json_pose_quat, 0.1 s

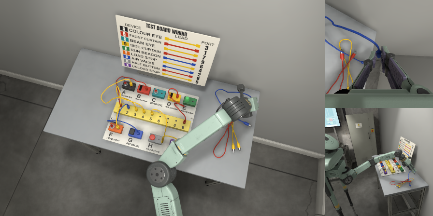R 943 -12 1035, 58 -34 -74, 31 -75 59, 13. Base. Camera 437 179 2020, 31 15 -94, 42 -91 -1
{"arm": {"position": [0.943, -0.012, 1.035], "rotation": [0.257, 0.901, 0.243, 0.251], "gripper": 0.013}, "base": [0.000, 0.000, 0.000]}

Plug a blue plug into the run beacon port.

{"arm": {"position": [0.936, -0.002, 1.061], "rotation": [0.216, 0.919, 0.087, 0.317], "gripper": 0.008}}
